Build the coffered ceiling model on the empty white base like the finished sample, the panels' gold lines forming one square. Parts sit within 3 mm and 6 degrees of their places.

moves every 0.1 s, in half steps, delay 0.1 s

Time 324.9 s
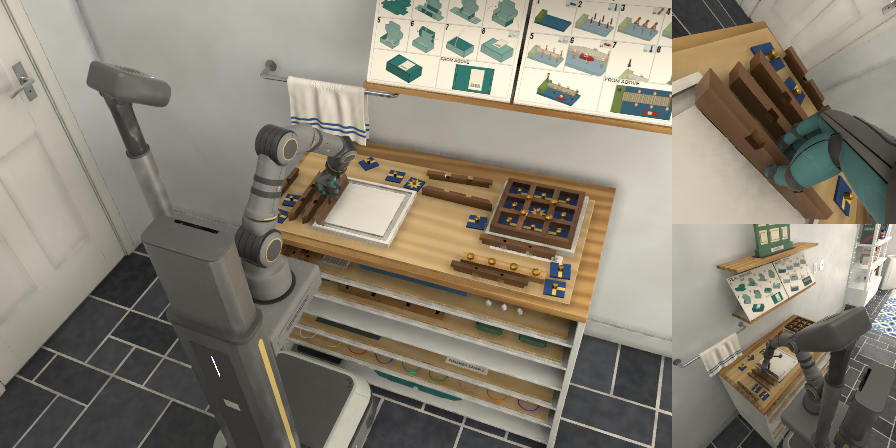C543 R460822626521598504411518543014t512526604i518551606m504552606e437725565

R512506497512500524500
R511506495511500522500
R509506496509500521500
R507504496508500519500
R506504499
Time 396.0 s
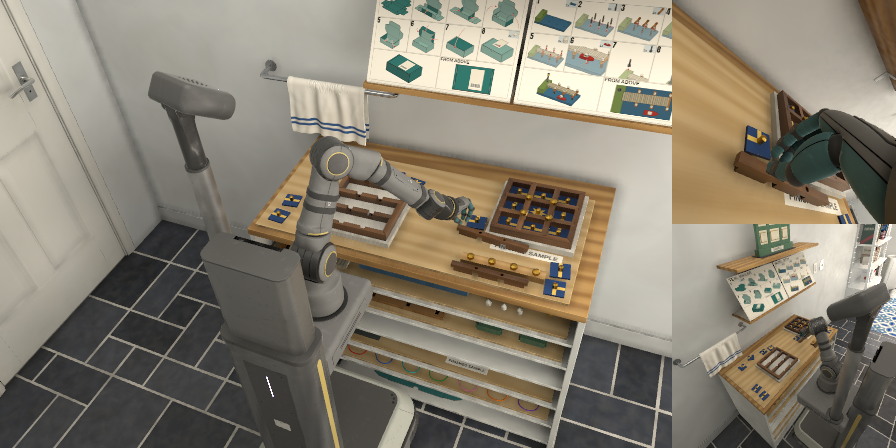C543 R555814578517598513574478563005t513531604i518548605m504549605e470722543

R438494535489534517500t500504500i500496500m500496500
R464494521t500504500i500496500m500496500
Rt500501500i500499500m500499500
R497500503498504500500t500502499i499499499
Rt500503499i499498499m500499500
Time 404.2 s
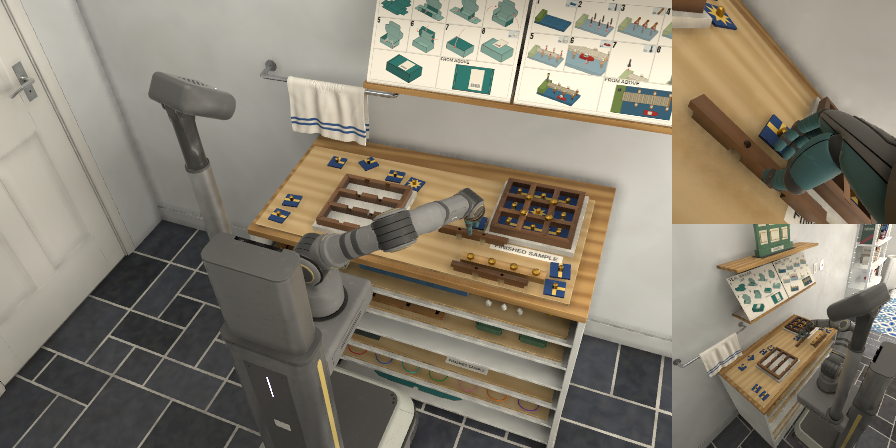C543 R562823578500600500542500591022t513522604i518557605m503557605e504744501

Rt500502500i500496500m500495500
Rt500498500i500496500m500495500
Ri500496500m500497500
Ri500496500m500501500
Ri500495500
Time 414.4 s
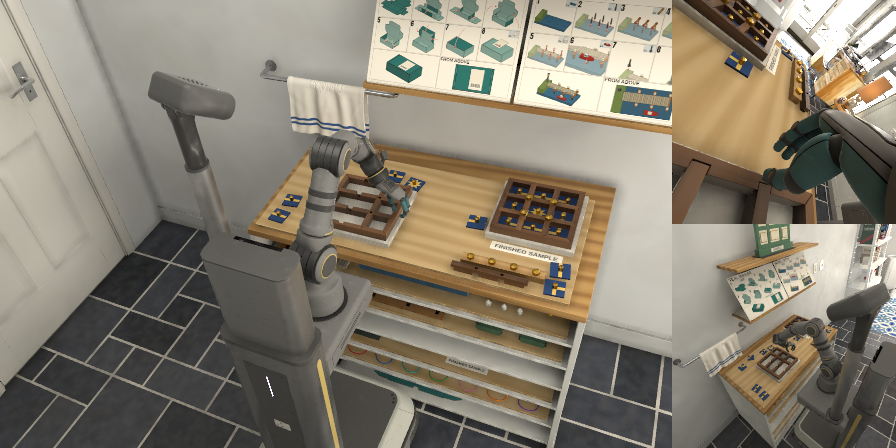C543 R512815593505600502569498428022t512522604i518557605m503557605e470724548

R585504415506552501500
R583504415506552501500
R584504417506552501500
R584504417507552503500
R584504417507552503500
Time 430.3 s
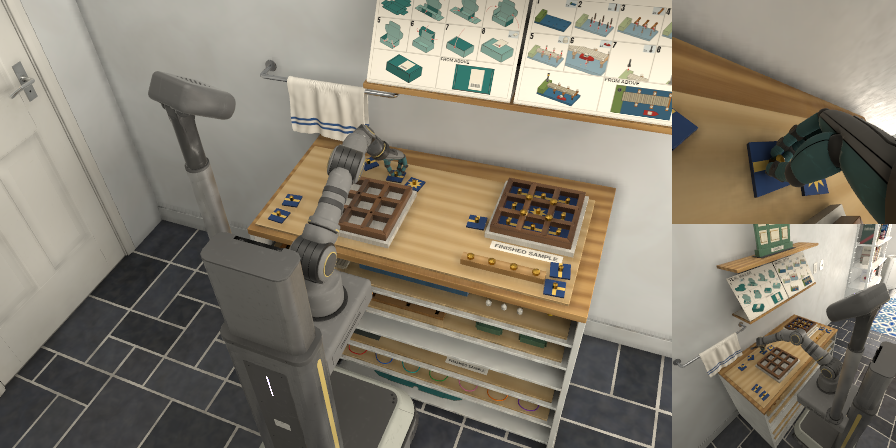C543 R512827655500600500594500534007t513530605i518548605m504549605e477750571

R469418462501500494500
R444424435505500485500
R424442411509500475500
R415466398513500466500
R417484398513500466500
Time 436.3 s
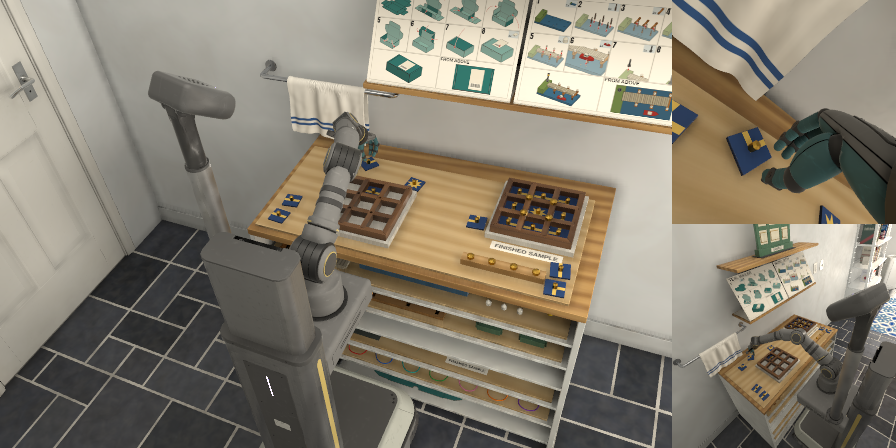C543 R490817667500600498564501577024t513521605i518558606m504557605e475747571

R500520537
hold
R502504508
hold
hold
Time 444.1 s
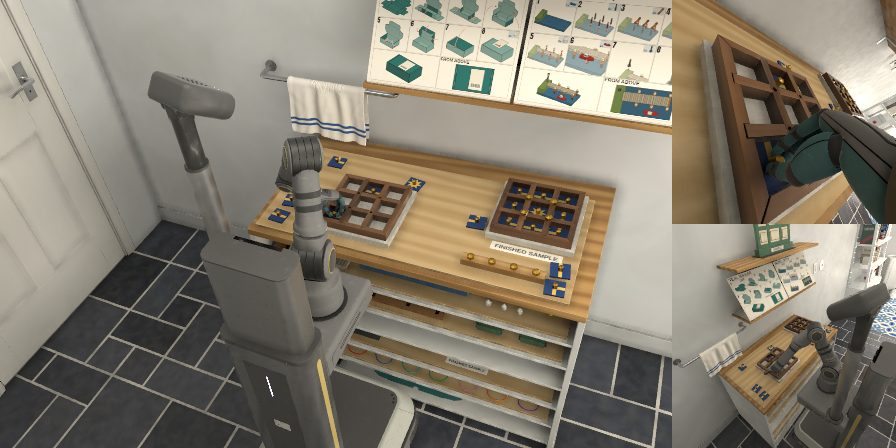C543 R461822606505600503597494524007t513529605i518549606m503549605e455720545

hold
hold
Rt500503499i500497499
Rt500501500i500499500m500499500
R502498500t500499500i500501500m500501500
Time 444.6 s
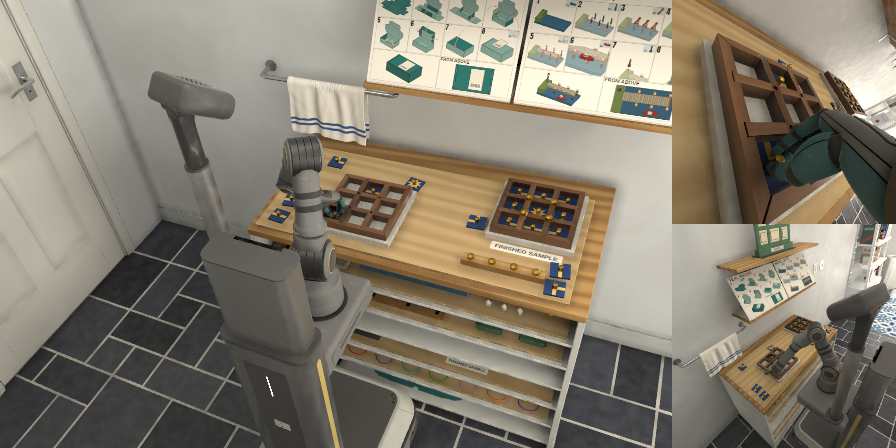C543 R461823606504600504597495524007t513530605i518549606m503549605e455720545

Rt500499500i500501500m500502500
R502498500502500500500t500498500i500502500m500502500
R502496500t500497500i500502500m500503500
R502478500i500502500m500503500
R497460505m500504500
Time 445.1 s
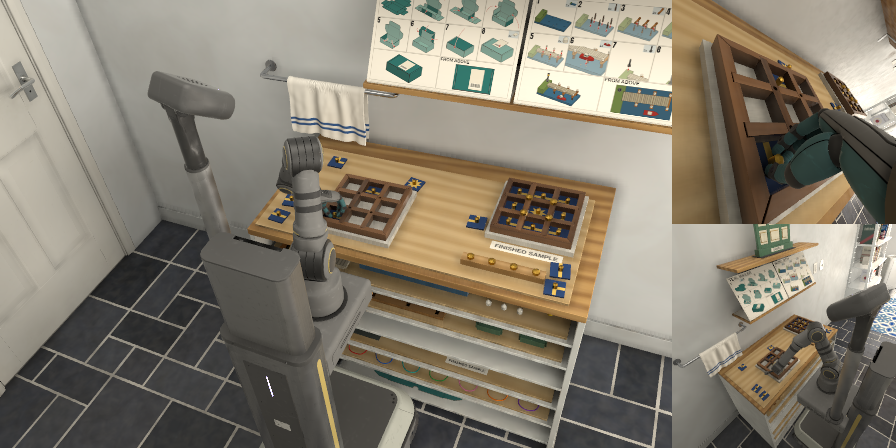C543 R461823606504600505597495524012t513527605i518552606m503551605e455720545

R478452519498506502500
R454456539498512502500t500498500i500502500
R425474565497520505500t500495499i500505499m500504500
R404492582497524505500e494552598
R390504593497526505500t500497500i500503500e486572616
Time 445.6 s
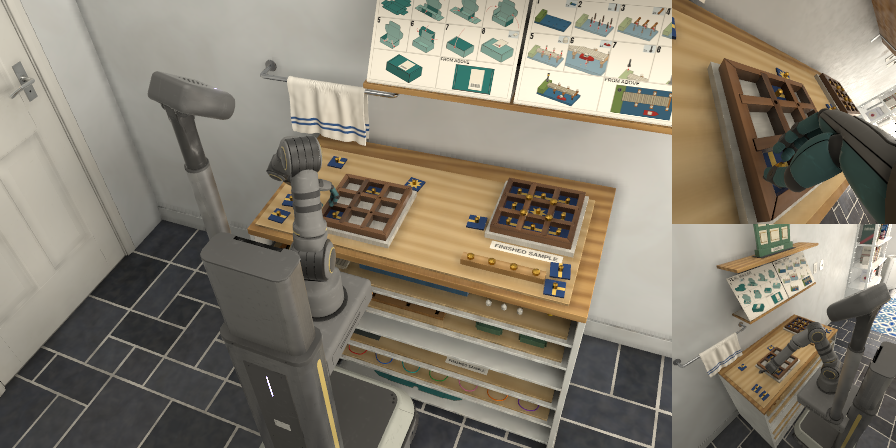C543 R454815612503600504598496518020t512523604i518556605m503556605e454720545

R387510596497528505500
R390512593497530505500
R398514585497530505500
R417520568499522504500
R440524551500514502500
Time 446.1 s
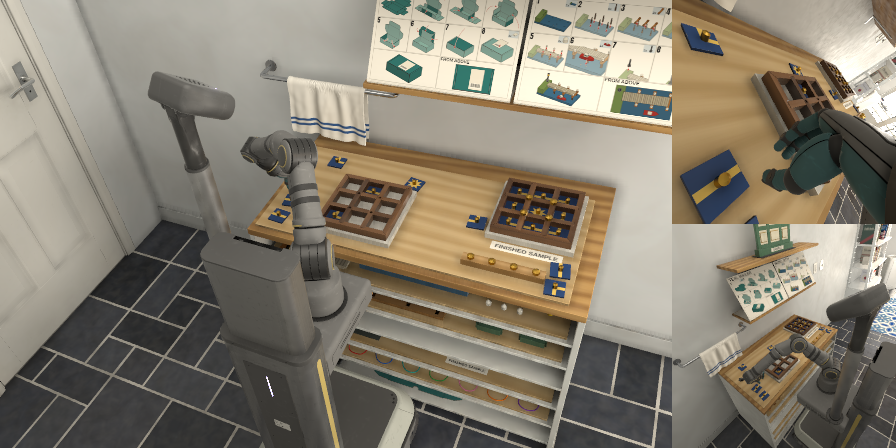C543 R432817630501600500600499498024t512521605i518558606m503558605e448736567

R464520531
hold
hold
hold
hold
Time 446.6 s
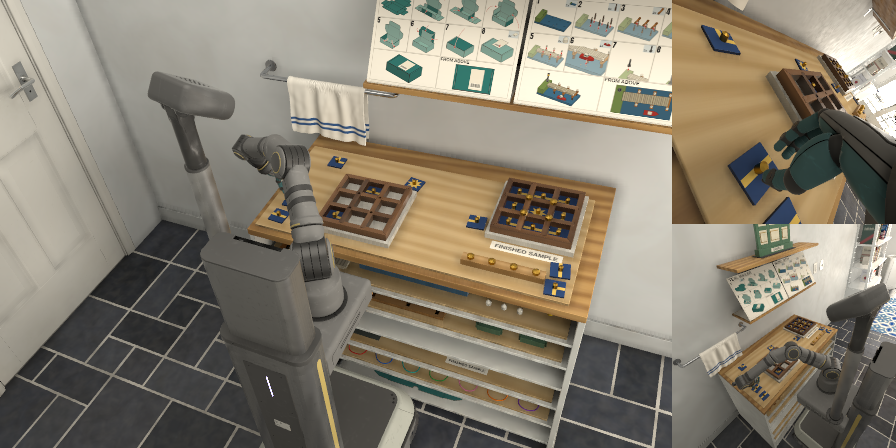C543 R426820635501600500600499494024t512521605i518558606m503558605e442746574

R502512500
R504526499498500502500t500504500i500496500m500497500
R504540499t500506500i500494500m500495500
R504540499t500506500i500494500m500495500
R502530500t500505500i500494500m500495500
Rt500505500i500494500m500495500
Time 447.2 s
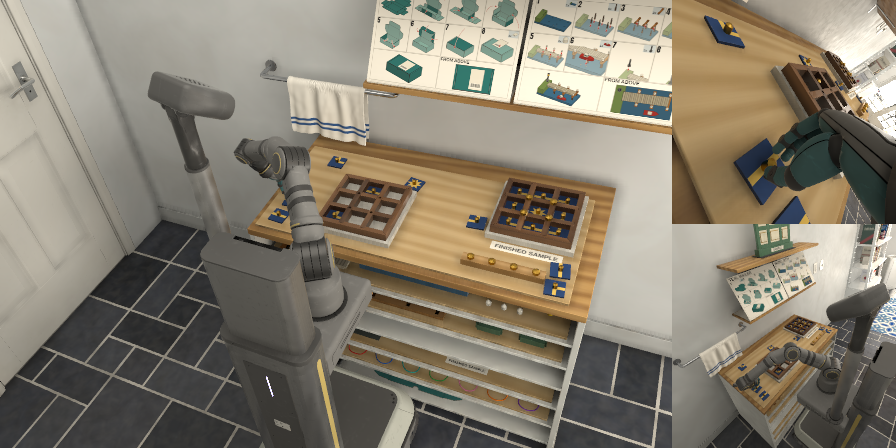C543 R426825635500600500600500494015t512526605i518552606m503553605e442748575

R502506500t500505500i500493500m500495500
Rt500500499i500498499m500495500
Rt500500499m500497500
Rt501507498i499494498m500499499
Rm500501499
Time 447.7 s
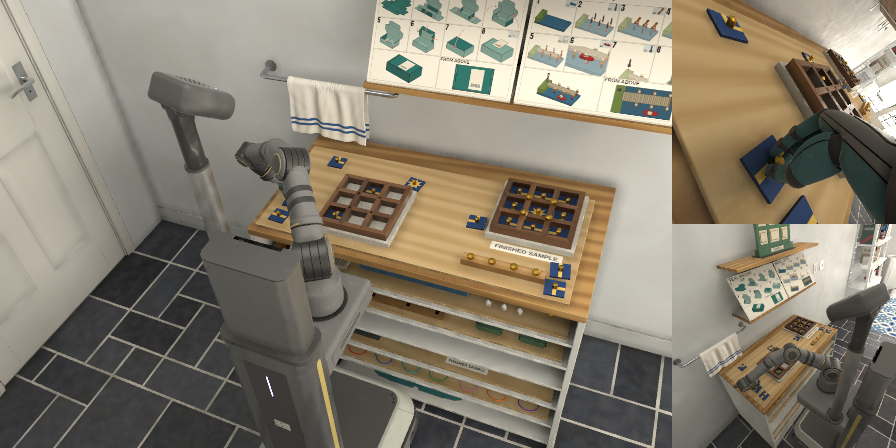C543 R426828635500600500600500494008t512527605i518548606m503547606e441749575

Rm500500499
R502496500
R502480500
R505460497
R520436487
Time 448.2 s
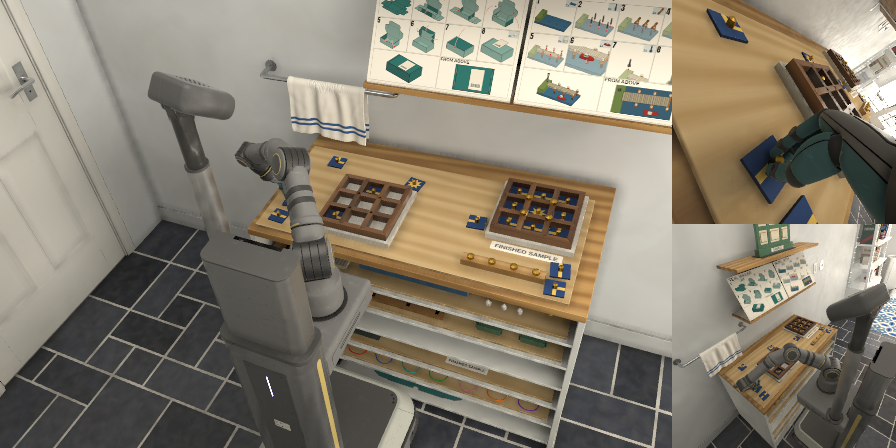C543 R426827635500600500600500494007t512529605i518547606m503548605e442748575

R537422475e533442466
R566428456493502497500e546434459
R589446441488506494500e551436455
R605468429484508493500e551442453
R612482423482508494500
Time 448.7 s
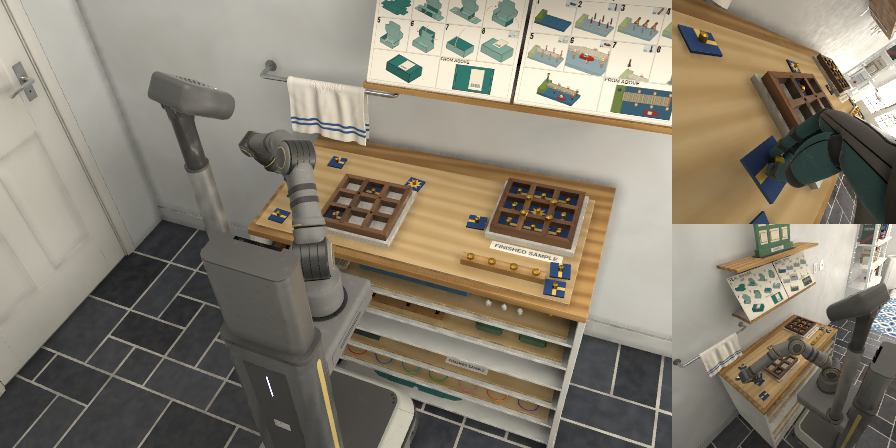C543 R432816631500600499600500494007t512529605i518547606m503548605e448738569

R617488422482508494500
R619492421484508493500
R617492422484508493500
R615494420484508493500
R612494423484508491500
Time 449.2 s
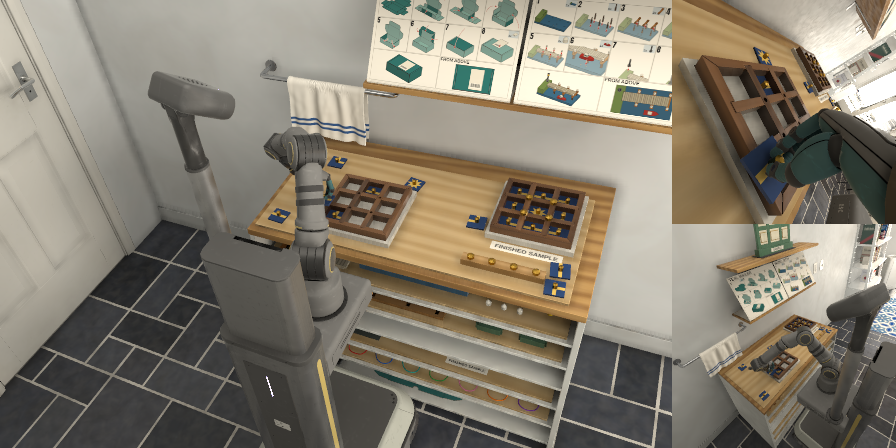C543 R456812614504599487599494488007t512529605i518547606m503548605e456728558

R605498429484508491500
R587506441
R566512456491504496500
R539512475
R520508487
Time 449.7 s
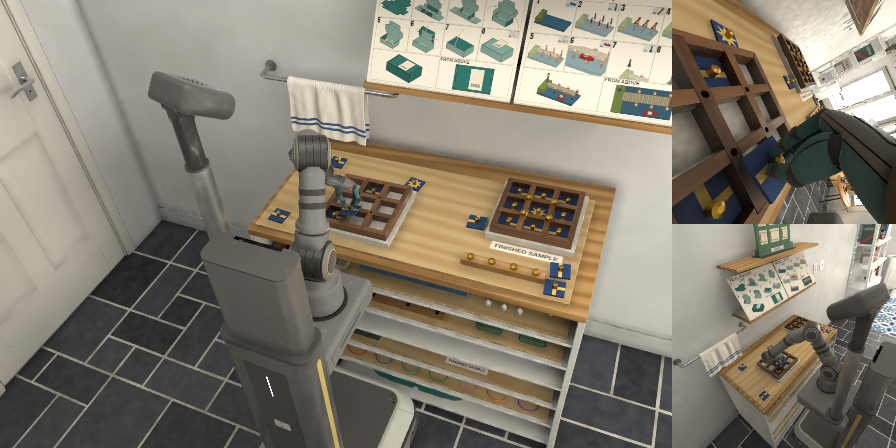C543 R475812601508597478598489485007t512529605i518547606m503548605e459723550

R507504496500500500500
hold
R502500500
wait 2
R500502500502500498500
R500508500501500496500
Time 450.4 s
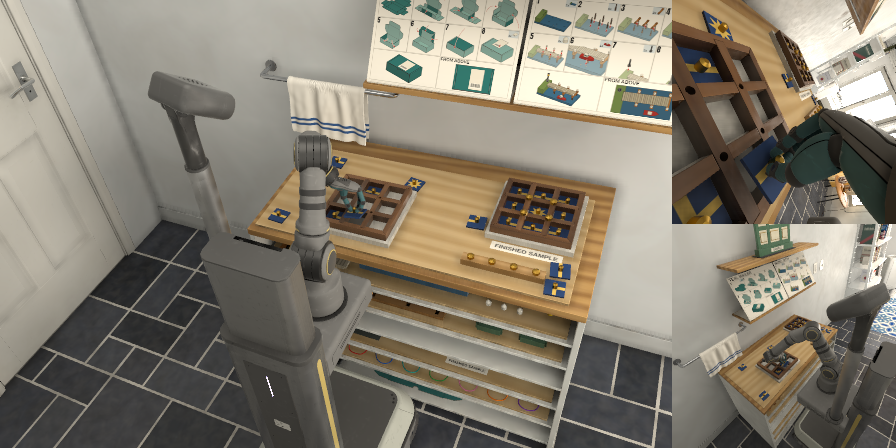C543 R478814599508597477598488485007t512529605i518547606m503548605e460723550

R500512500501500494500
R502514500501500494500
R500510502
R500506502502500498500
R499504504
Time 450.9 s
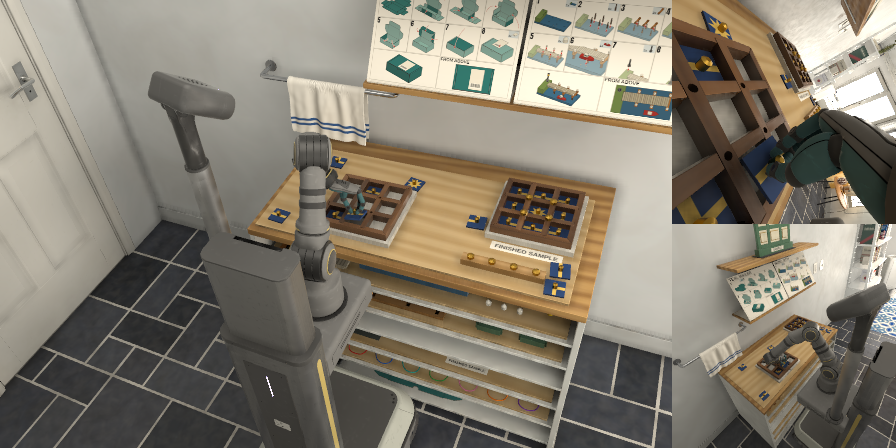C543 R478815600511597478598485485007t512529605i518547606m503548605e459724552

hold
R500506502504500501500
R502508500509500502500
R502510498511500504500
R503512497513500505500
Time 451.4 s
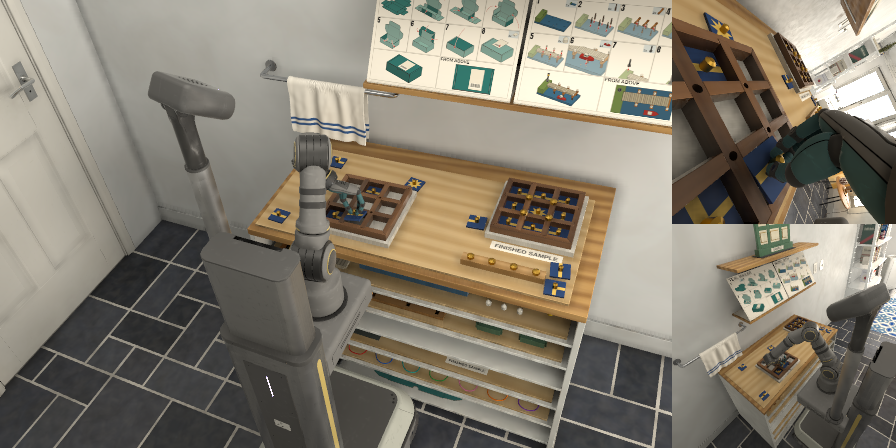C543 R477817600511597480598485484006t512529605i518547606m503548605e459724552

R503512495516500507500
R503514495518500508500
R505514493520500508500
R505516493520500508500
R503516493518500506500
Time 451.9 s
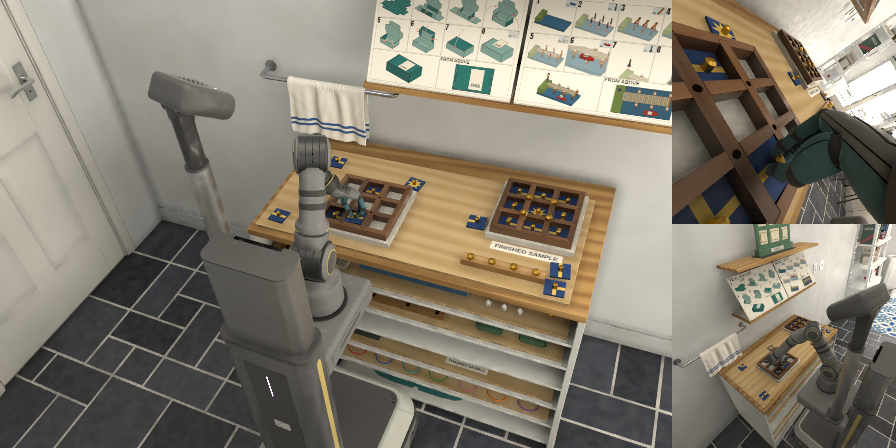C543 R478819600508599489598490483006t512529605i518547606m503549605e459722549

R503514495513500505500
R503514495509500504500
R503512497509500504500
hold
R502504498
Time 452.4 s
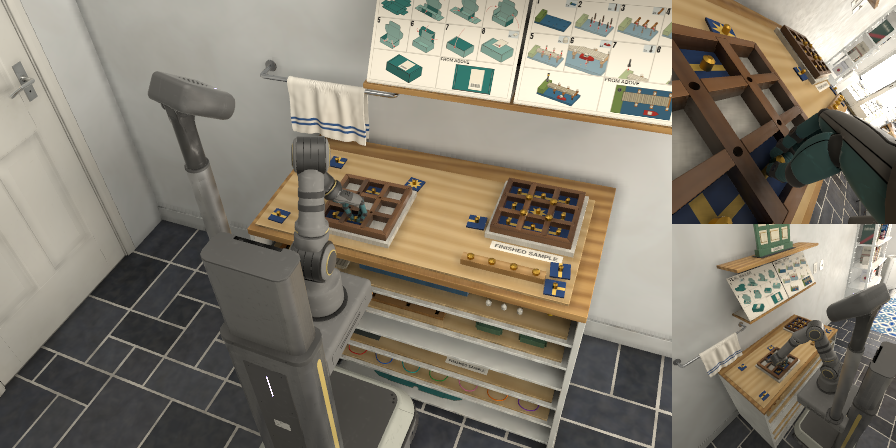C543 R478822599504600500598496482006t512529605i518547606m503549605e459721546

hold
hold
hold
Rt500503499i500498499
R502500500t500501500i500501500
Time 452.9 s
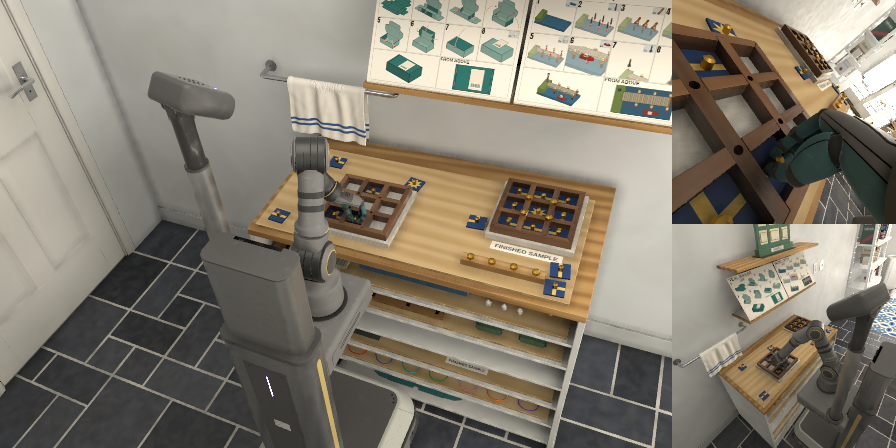C543 R478823599504600502598497482006t512529605i518547606m503548605e459721546

Rt500499500m500501500
Rt500499500i500502500m500502500
Rt500498500i500502500m500504500
R502496500t500497500i500503500m500505501
R502480500m500506501
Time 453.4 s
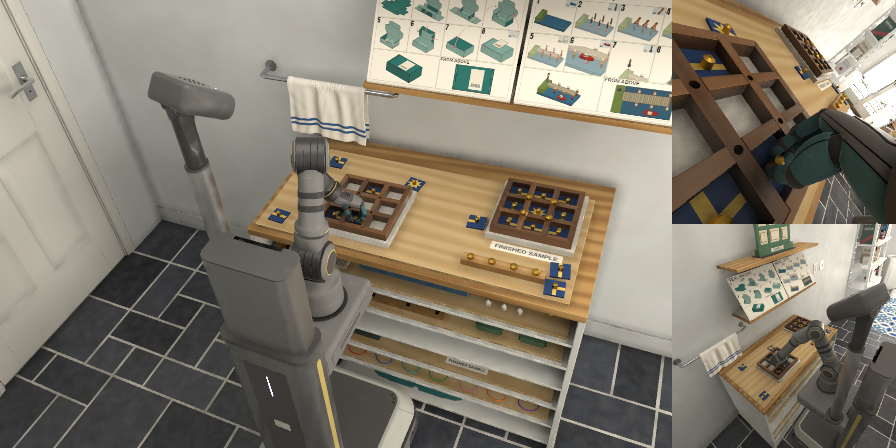C543 R478823599503600501598497482010t512526605i518550606m503548604e459721546

R507462503t500499500m500507501
R525450519500496500500
R544450539500492500500i500504499
R570466564498486500500t501496499i500507499m500504500
R591482582498482502500m500503500e542520531
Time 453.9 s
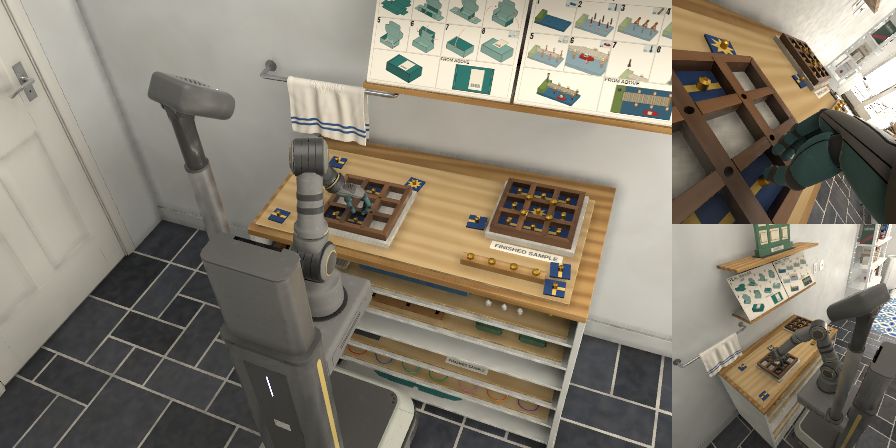C543 R480817601503600502599497484017t512525605i518552606m503555605e458719542

R605496593498478502500i500503500
R611500598500476502500t500499500
R613502599500476500500
R613502599500476500500
R613504599500476502500
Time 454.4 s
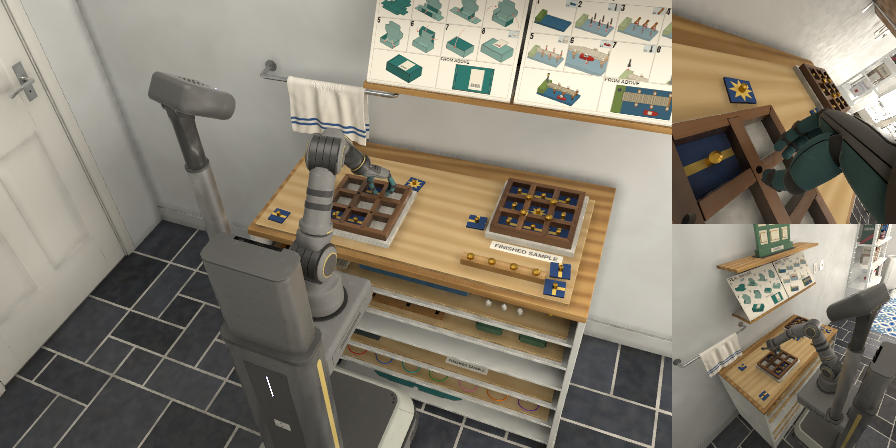C543 R501814620502600500600498499024t513521604i518558605m503558605e467725550

R613504599500476502500
R608508596500476502500
R598512588500476502500
R577524568502482500500
R553534545
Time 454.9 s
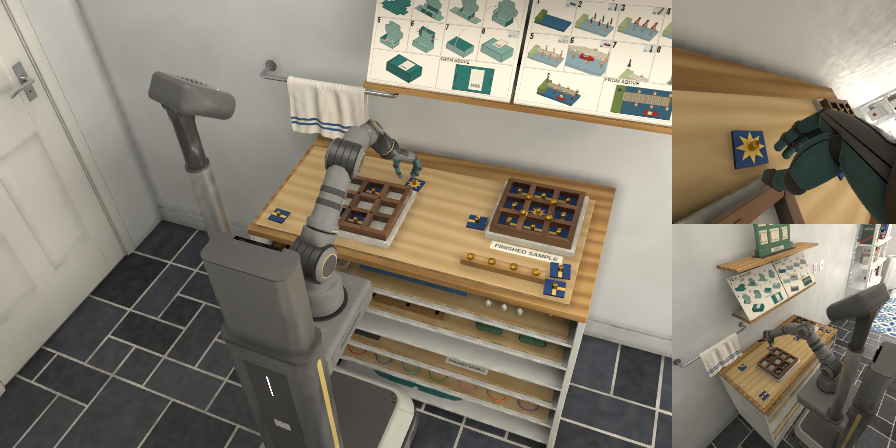C543 R522816638500600499599500514024t513521604i518558605m503558605e478737561

R528532524
hold
hold
hold
hold
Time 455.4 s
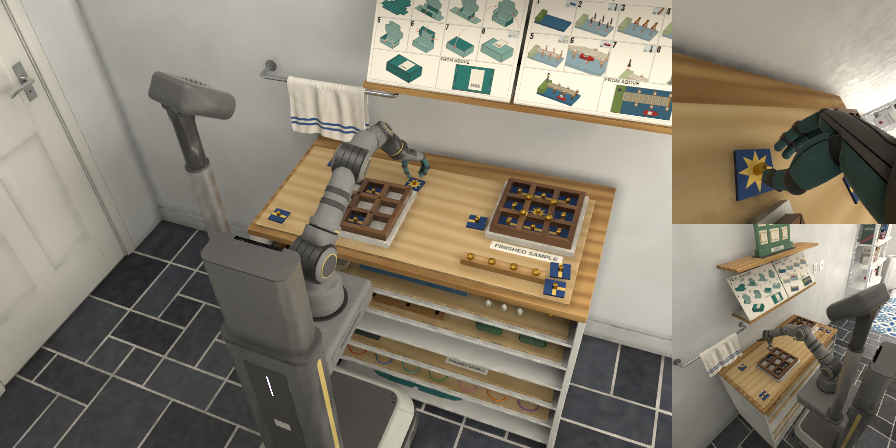C543 R527820642500600500598500517024t513521604i518558605m503558605e481744565

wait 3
R498498500
hold
hold
R500514500
R500528500t500503500i500498500m500497500
R500540500t500505500i500495500m500495500e510518508
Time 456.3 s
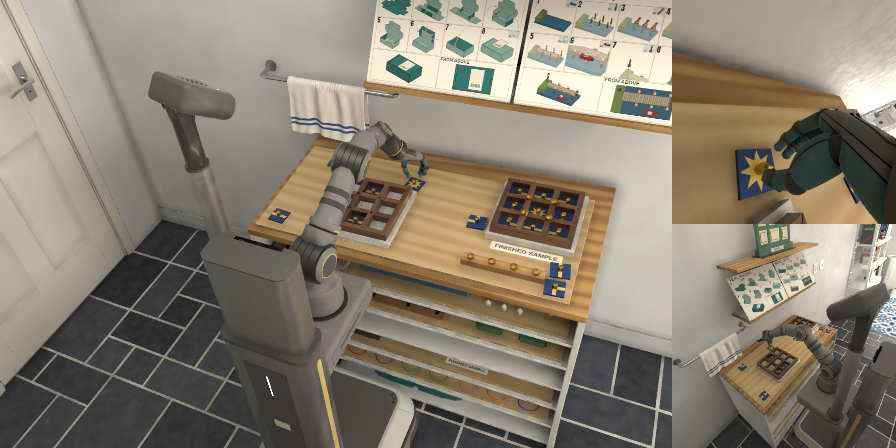C543 R526821643500600501598499517024t513521604i518557605m503558605e481744565

R500542500
R502530498t500504500i500495500m500495500
Rt500504500i500495500m500495500
Rt500504500i500495500m500495500
Rt500504500i500495500m500495500
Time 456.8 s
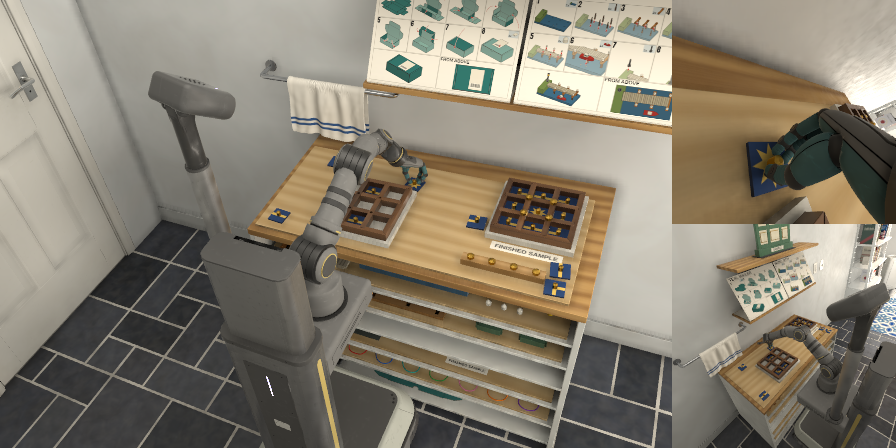C543 R526827643500600500598499517010t513528604i518550605m503550605e482747567

Rt500499500i500499500m500495500
R500500500t500501500i500498500m500499500
Rt500505498i500496498m500500499
hold
R500498500t500506499i499496499m500499499
R502480500m500498499
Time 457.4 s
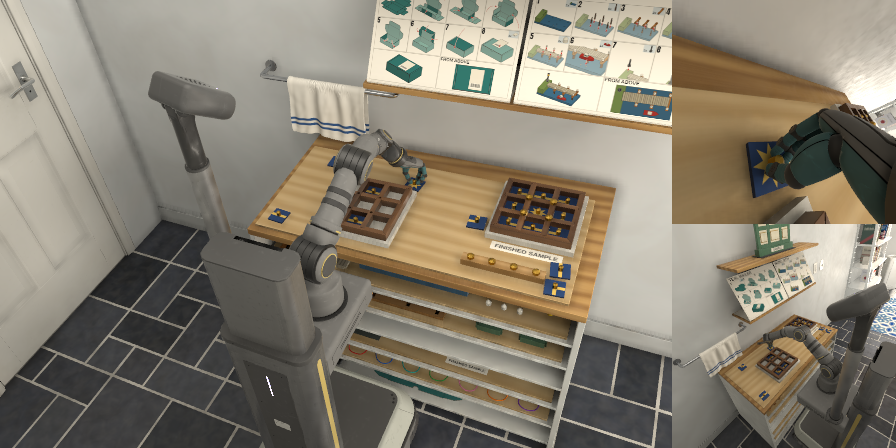C543 R526827643500600500598499517007t513529604i518548605m503548605e482747567

R500460498
R492432494498500500500
R476416483496498501500
R447424465491494498500
R416448447487490497500
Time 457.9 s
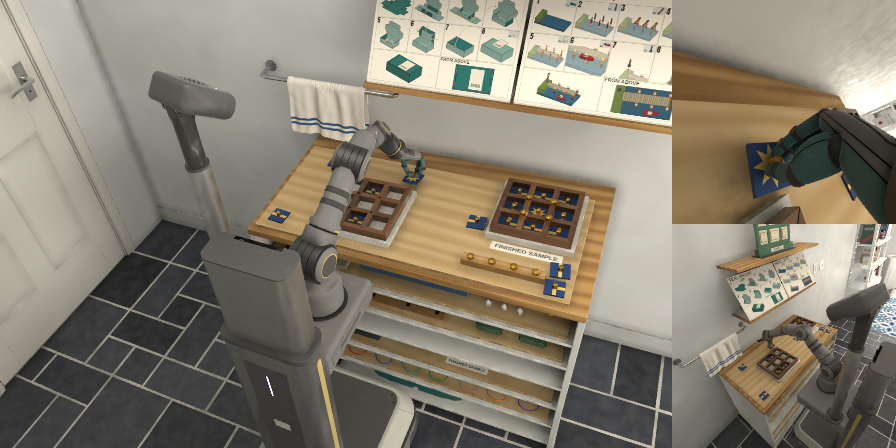C543 R524818641500600500598500518007t513529605i517548606m503548605e481743564

R394472432482486494500
R384484426480486494500
R382490423478486495500
R382492423478486495500
R386494426476484495500e458462460
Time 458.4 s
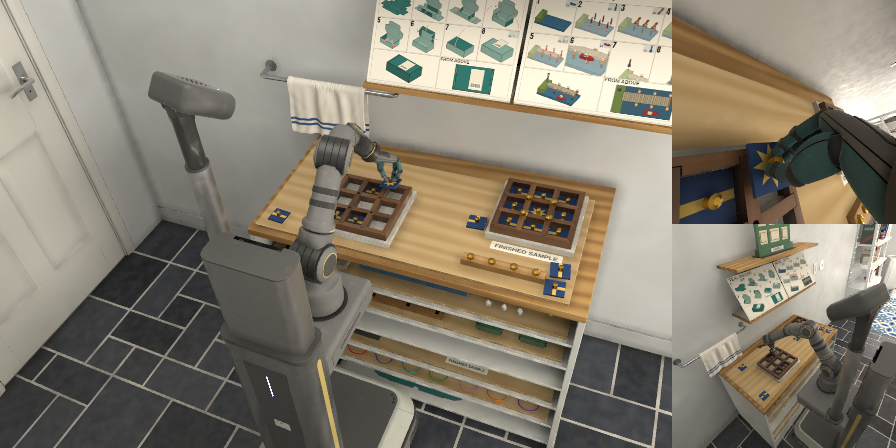C543 R504812628505599489596499527007t513529605i517548606m503548605e471730556

R394496432477484497500e466470467
R415504444
R437512457489494498500
R463514474
hold
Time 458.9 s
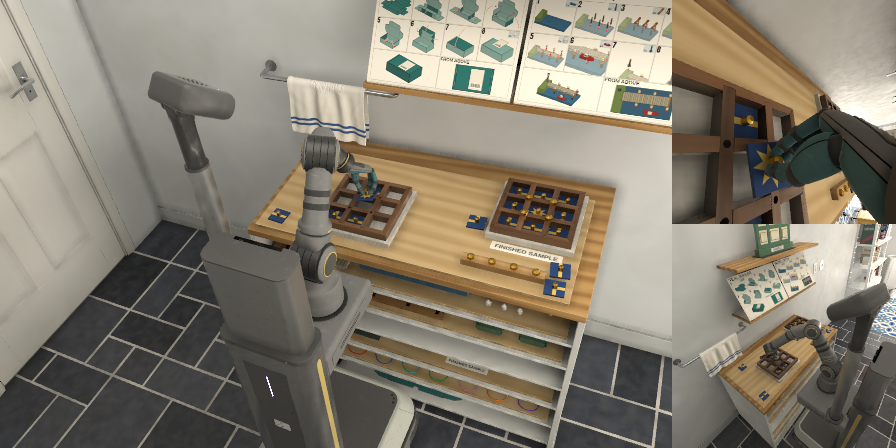C543 R486813616508597478594500534007t513529605i517548606m503548605e464724550

R495504495498500500500
hold
R500500500
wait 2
R502504500502500500500
R502508500506502501500
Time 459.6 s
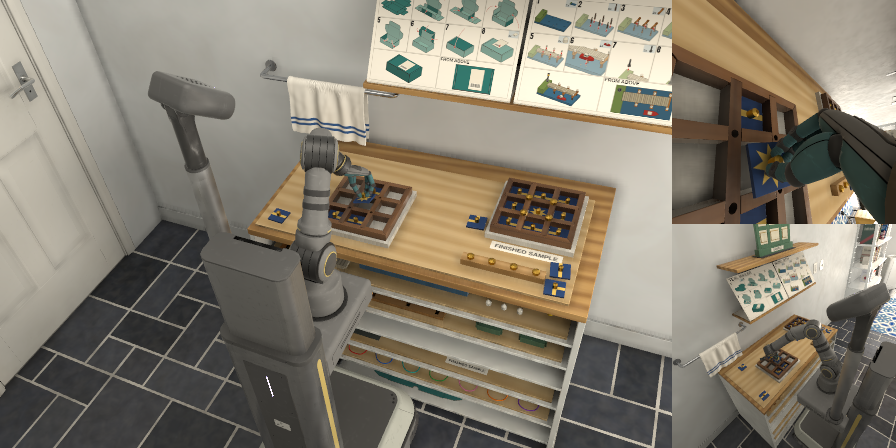C543 R485813615508597477594500534007t513529605i517548606m503548605e464723550

R502512500508502500500
R500512500508502500500
R500510502506502499500m500499500
R498508502504502499500
R499504504
